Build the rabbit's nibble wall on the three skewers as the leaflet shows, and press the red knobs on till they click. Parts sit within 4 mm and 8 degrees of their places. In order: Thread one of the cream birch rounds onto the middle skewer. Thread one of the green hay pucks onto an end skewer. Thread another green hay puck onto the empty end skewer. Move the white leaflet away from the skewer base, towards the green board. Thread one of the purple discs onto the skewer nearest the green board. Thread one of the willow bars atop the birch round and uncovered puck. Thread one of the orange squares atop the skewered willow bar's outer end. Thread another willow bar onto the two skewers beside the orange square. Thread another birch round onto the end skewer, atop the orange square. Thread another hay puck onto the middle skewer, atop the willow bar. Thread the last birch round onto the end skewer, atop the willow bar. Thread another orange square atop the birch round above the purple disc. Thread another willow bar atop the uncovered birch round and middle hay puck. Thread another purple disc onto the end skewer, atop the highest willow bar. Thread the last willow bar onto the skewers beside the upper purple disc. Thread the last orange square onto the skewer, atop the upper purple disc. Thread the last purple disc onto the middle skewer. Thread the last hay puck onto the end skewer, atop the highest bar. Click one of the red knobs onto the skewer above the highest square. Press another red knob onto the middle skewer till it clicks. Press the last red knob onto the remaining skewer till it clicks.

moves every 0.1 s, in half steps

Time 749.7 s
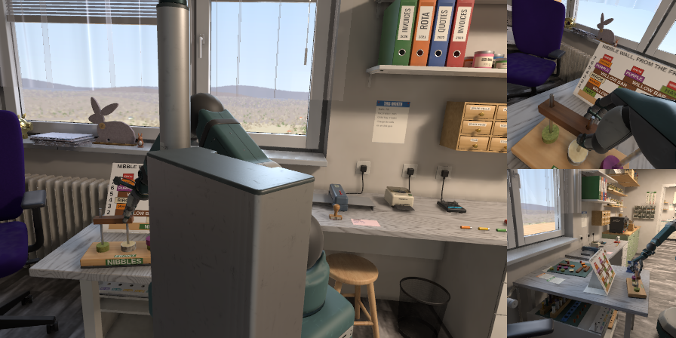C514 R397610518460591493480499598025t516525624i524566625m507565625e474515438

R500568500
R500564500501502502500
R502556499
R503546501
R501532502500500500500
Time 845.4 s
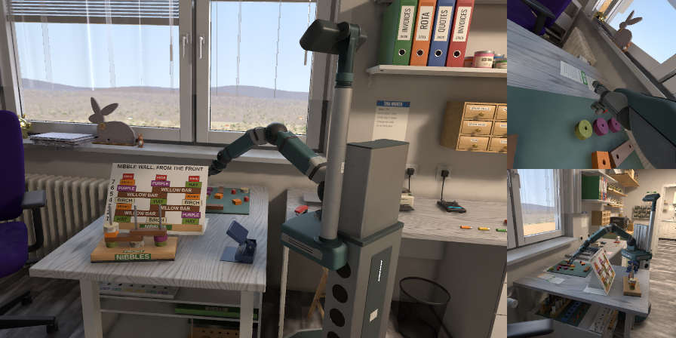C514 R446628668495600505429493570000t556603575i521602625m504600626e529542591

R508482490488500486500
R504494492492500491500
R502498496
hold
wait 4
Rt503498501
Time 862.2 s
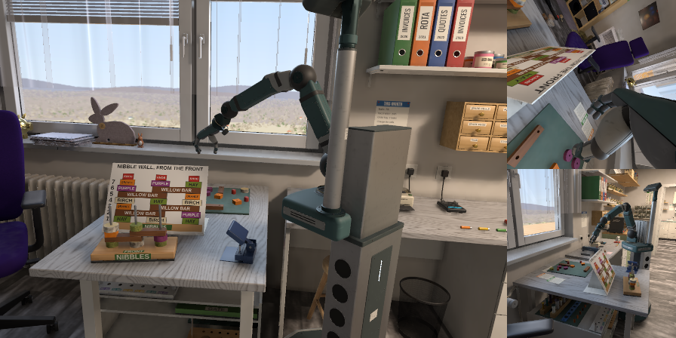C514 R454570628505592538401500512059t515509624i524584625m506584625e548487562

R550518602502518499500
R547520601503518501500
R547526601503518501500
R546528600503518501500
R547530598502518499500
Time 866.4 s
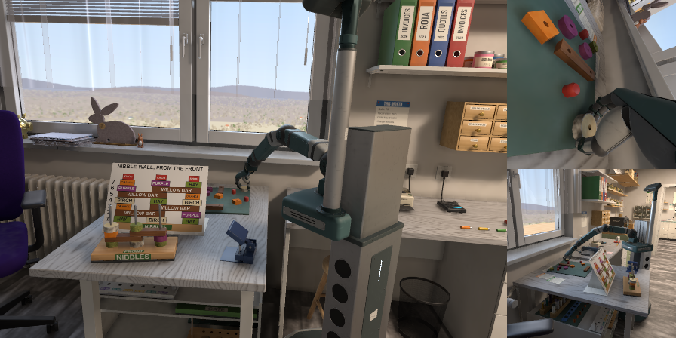C514 R497638716524591533419500558039t516519624i524574625m506573625e544545616

R497422492
R493402483500498500500
R487394470500496500500
R482398459500494500500
R477406448499494498500
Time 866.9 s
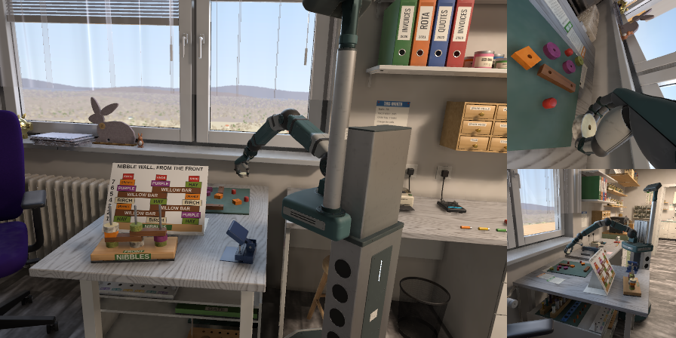C514 R495614710523591535417499556038t516519624i524573625m506572625e545526609

R473412439497492499500
R469418429497490499500
R469424422500490500500
R467432416500488500500
R465438413499488498500
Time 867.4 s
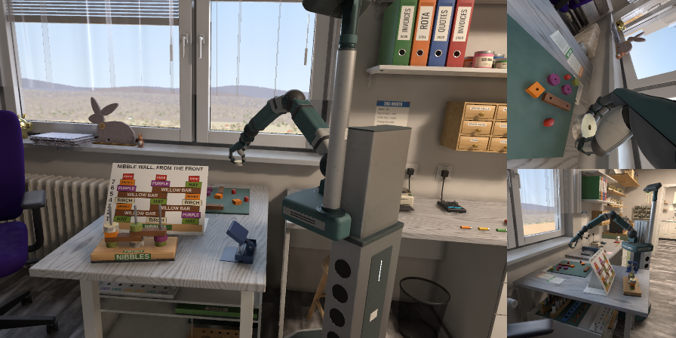C514 R487594692520591537413499549038t516519624i524573625m506572625e546506595

R463444409497488499500
R463448407497486499500
R464452404500486500500
R464456401500484500500
R462460398497484499500
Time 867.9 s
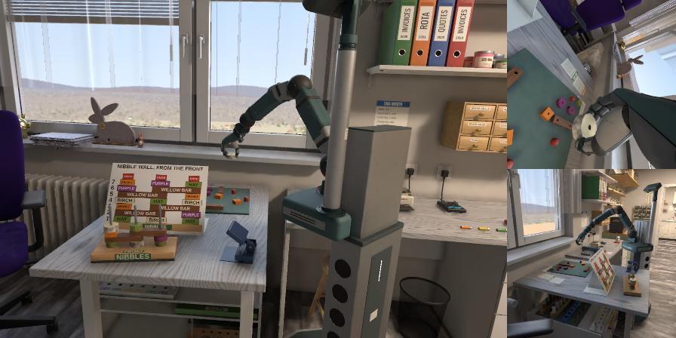C514 R478581668515591539407499537038t516519624i524573625m506572625e549493579

R461464396497484499500
R462468398497482499500
R463468395499482498500
R463472395500482500500
R461474393500480500500
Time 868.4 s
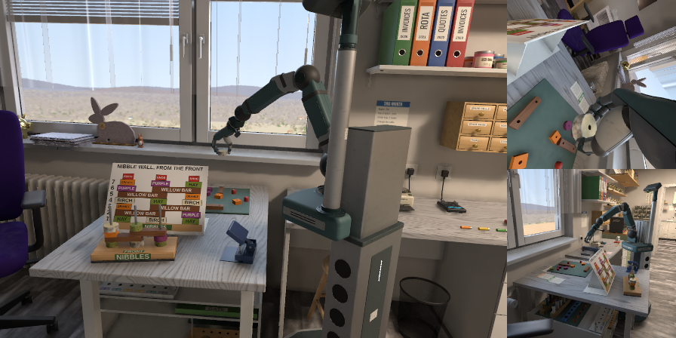C514 R469572642509591540403500522038t516519624i524573625m506572625e553486565

R460478392497480499500
R462480390497480499500
R462484390499478498500
R460486392500478500500
R459490390498478501500
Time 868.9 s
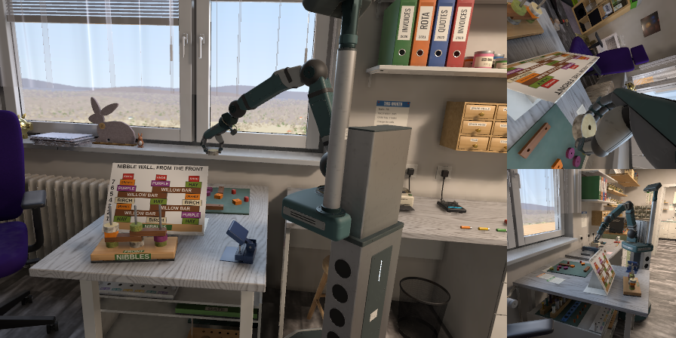C514 R460567615502591541400500504038t516519624i524573625m506572625e557482554

R459492390498478501500
R459496390499476498500
R458498391499476498500
R456500389498478501500
R456504389498478501500
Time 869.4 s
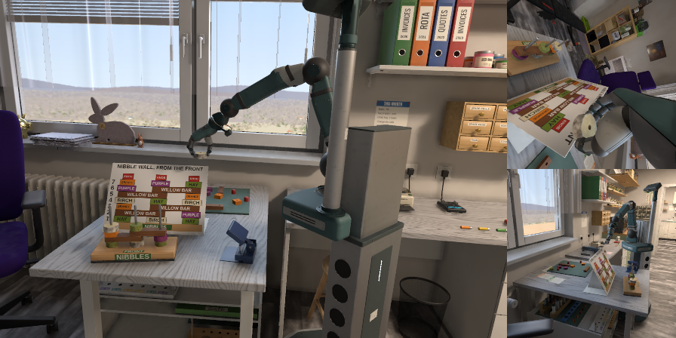C514 R449566588494591541401501483038t516519624i524573625m506572625e557481549

R456508389498476501500
R458512391500476500500
R458518391500478500500
R456522392498478501500
R456526392498480501500
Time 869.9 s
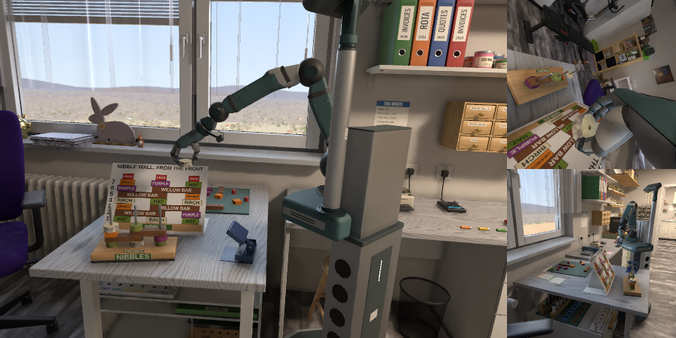C514 R438569562486591539407501464038t516519624i524573625m506572625e551483544

R457532394498480501500
R459540397500480500500
R460546402500482500500
R464558408498484501500
R469568419498486501500
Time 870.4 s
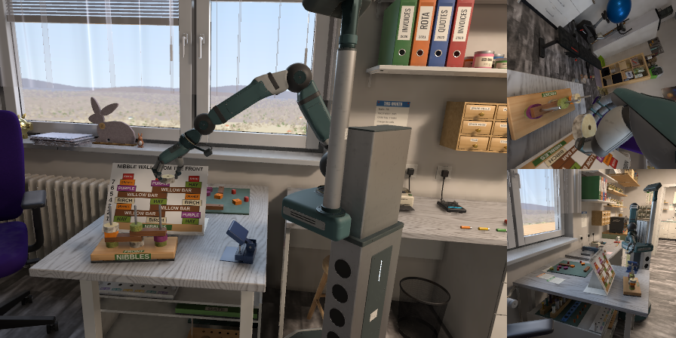C514 R428580537480591535414501449038t516519624i524573625m506572625e539488539

R478568440500490500500
R487560463500494500500
R495542482
R499526491
R501512494
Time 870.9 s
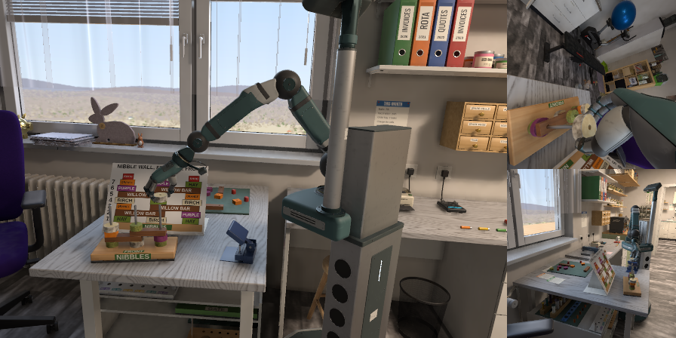C514 R424593528478591534417501445038t516519624i524573625m506572625e530494536

R501506497
hold
R500500500500500500500
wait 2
R497506502496504498500
R494510502492510496500
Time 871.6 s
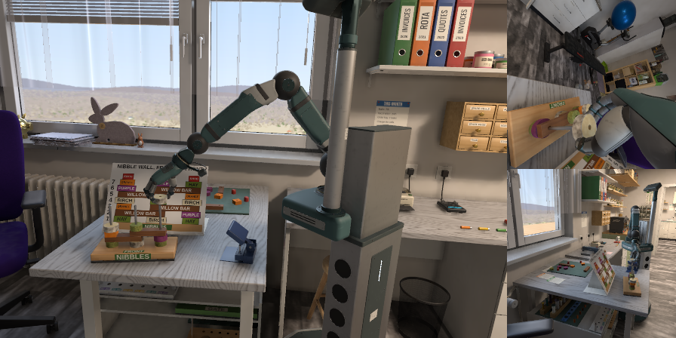C514 R424595528479592533416501445038t516519624i524573625m506572625e529494536

R494512502
R498512501
R501512502
R501512502
R500512500
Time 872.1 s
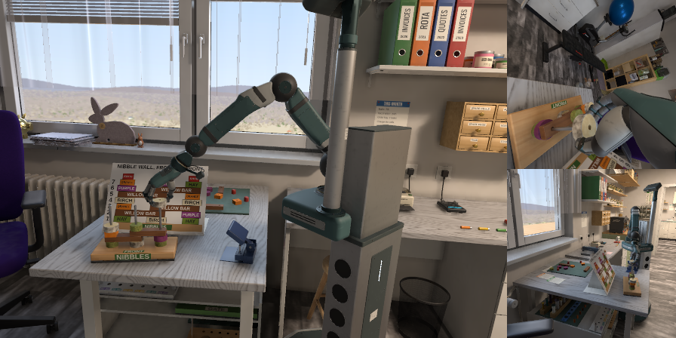C514 R423598528481593532414500448038t516519624i524573625m506572625e527496536

R500514500
R500522500
R502536499
R502558499
R500572500
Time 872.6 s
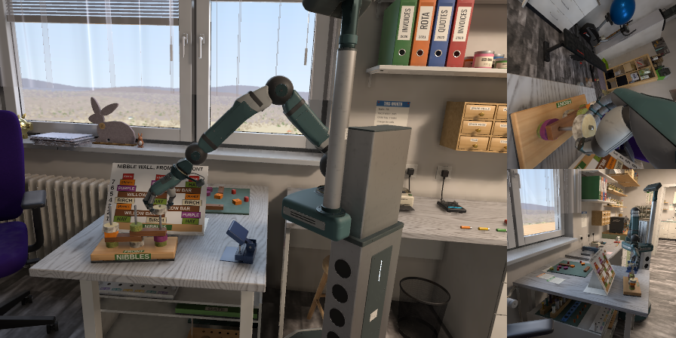C514 R423606528481593532414500448038t515519624i524573625m506572625e523499535

R500570500
R500556500
R502538499
R502526499
R500514500
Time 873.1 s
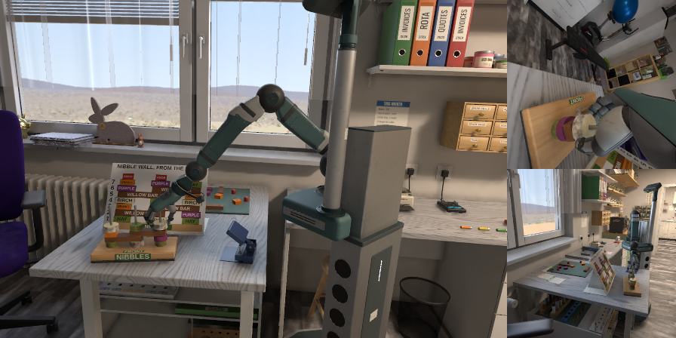C514 R423619528481593532414500448038t515519624i524573625m506572625e517506535

R500508500
hold
hold
hold
Rt500509499i500495500m500495499
R500498500t500501500i500499500m500499500
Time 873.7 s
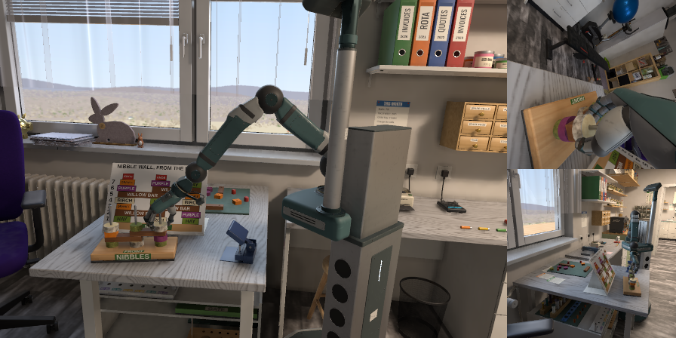C514 R423621528481593532414500448039t515518625i524573625m506573625e517506535

R500496500t500498500i500502500m500502500
R501496502t500496500i500504500m500504500
R501490502t500493500i500509500m500509500
R500482500m500508500
R500466500t500497500i499504500m500505500
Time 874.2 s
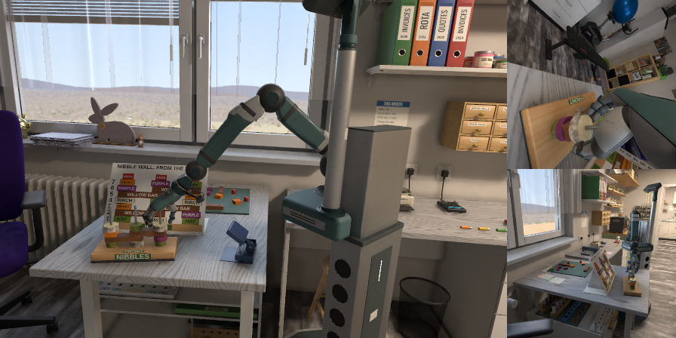C514 R423618528481593532414500448055t515511625i524582625m506582625e518505535

R501448502
R504424509500502500500
R508404519500504500500
R516398535500506500500
R522404550500508500500
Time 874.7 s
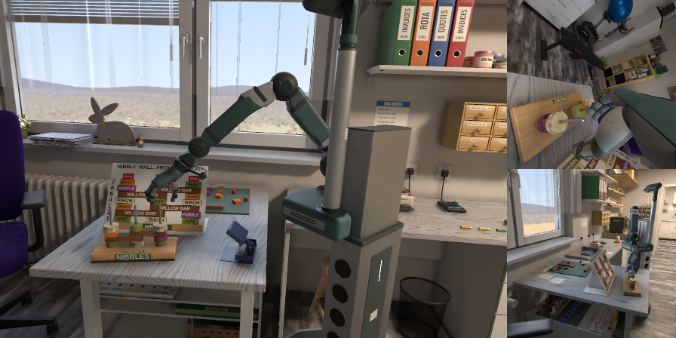C514 R426596533482593532413500451056t515511625i523582625m506582625e528495537

R527412564502512499500
R528422573502512499500
R532432582502514499500
R533438589500516500500
R535446595500518500500
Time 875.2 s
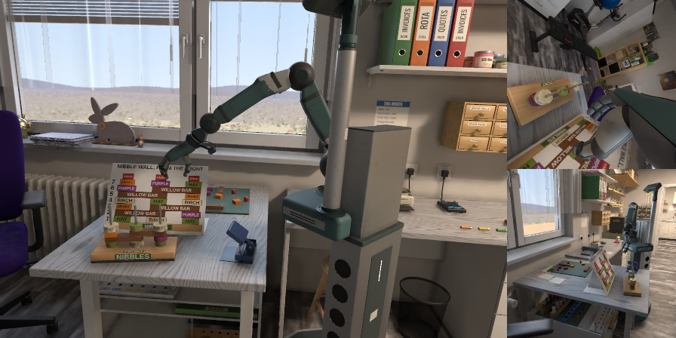C514 R434578552486593535408500462056t515511625i523582625m506582625e543486542

R536452599502518499500
R534460603502520499500
R533468606502520499500
R532474608502520499500
R534478610502522499500
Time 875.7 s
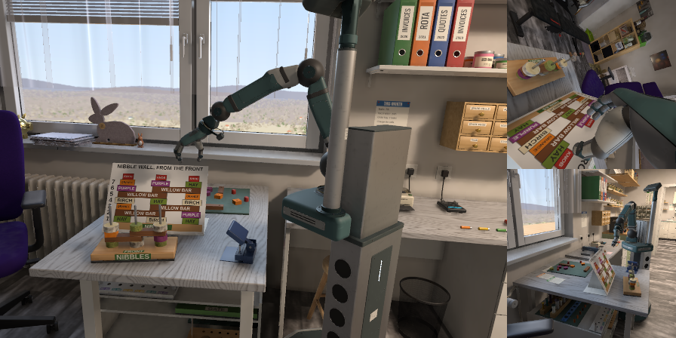C514 R442568578492593537402501479056t515511625i523582625m506582625e552483547

R530484612501522502500
R529490614503522501500
R527498615502520499500
R525504616502520499500
R523510615503520501500
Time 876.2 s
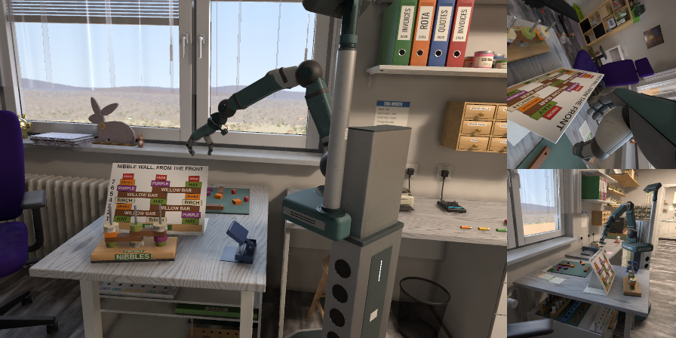C514 R449567606500592539400501498056t515511625i523582625m506582625e552483553

R520514615503520501500
R519520613503520501500
R519526613503518501500
R519530610503518501500
R518536609502516499500
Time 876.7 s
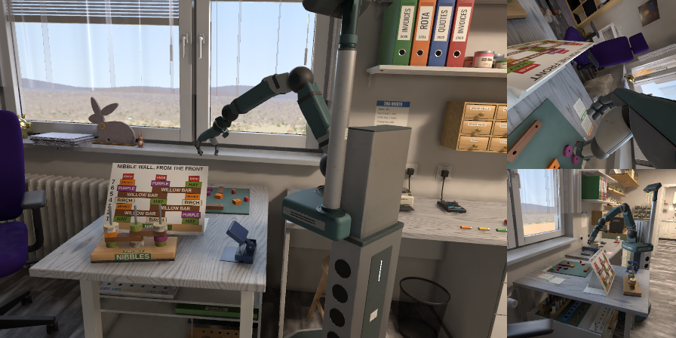C514 R454573634506592539401500514056t515511625i523582625m506582625e546488564

R516542605502516499500
R515550604503514501500
R514556599503514501500
R513560595503512501500
R513566590503512501500
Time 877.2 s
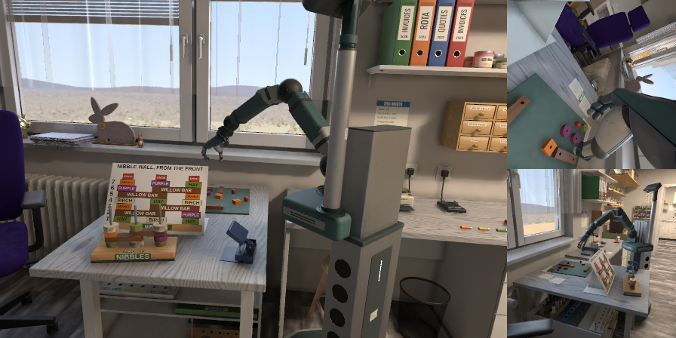C514 R457587659511592539404501526056t515511625i523582625m506582625e539498579

R513572583501510502500
R511578577501510502500
R511584573503508501500
R511592563503506501500
R509598552501506502500
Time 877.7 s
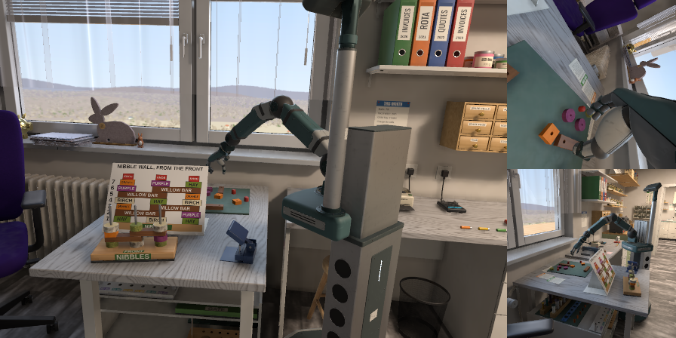C514 R460606677514591538406500533056t515511625i523582625m506582625e533514593

R505604540500504500500
R504604531500504500500
R502590518
R500570507
R501546502
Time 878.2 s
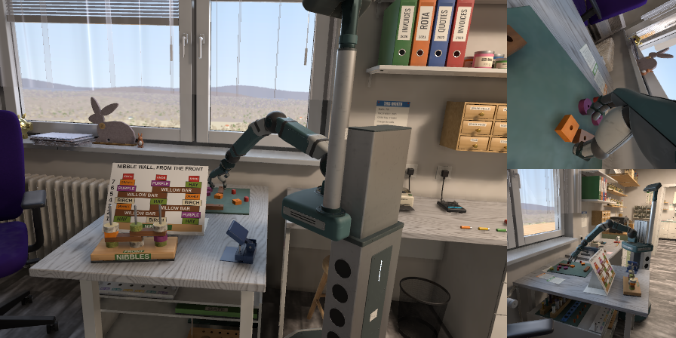C514 R462631684515592537407501536056t515511625i523582625m506582625e529531601

R501528502
R500512500
R500504500
hold
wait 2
R497510499t500506500i500495500m500495500
